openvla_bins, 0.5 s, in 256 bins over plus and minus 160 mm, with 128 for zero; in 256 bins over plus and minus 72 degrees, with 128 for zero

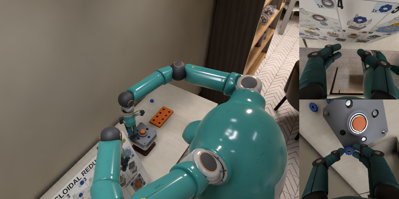R -98 171 1216, 2 73 68, 49 59 -64, 19, tips 0 -20 146, 12 16 147, -12 15 148. L -120 294 951, 3 73 69, 58 -57 58, 39, tips 0 29 145, 12 -27 147, -12 -27 147. Base. Camera 1082, -2 -73 -69

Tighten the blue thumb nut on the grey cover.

129 128 128 130 182 179 0 128 156 112 128 110 118 128 110 118 128 128 128 128 128 128 79 128 128 128 128 128 128 128 128 128 128 128 128
